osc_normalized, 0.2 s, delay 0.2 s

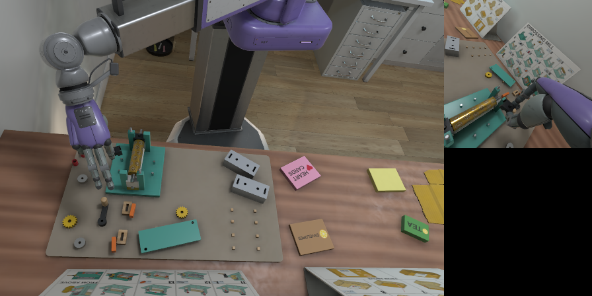R 465 -522 156, -2 8 -100, 98 20 -1, 56, tips 22 34 123, 23 61 123, 4 150 97, -18 141 93, -17 29 64. Base. Camera 885 -458 766, -52 28 -81, 23 96 18

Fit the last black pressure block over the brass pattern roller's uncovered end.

[0.065, 0.076, -0.002, 0.024, 0.007, -0.278, 0.11, 0.000, 0.000, 0.000, 0.000, 0.000, 0.000, 0.000, 0.000, 0.000, 0.000, 0.000, 0.000, 0.000, 0.000, 0.000, 0.000, 0.000, 0.000]
